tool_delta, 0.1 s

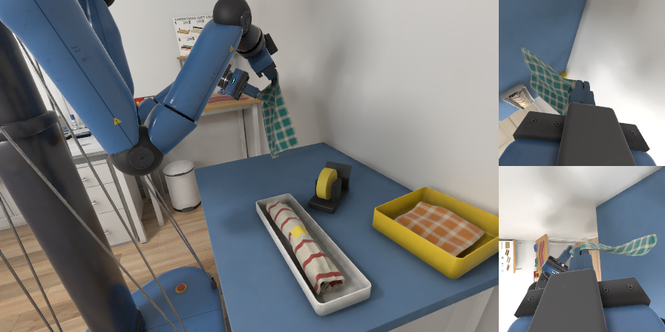R 52 67 737, 36 56 74, 30 69 -66, 2. L 28 156 911, 85 44 -28, 52 -78 35, 2. Base. Camera 397, -4 42 91, 100 10 0

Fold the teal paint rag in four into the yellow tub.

R494503501502495514498 L501501490502505504498 B500500500
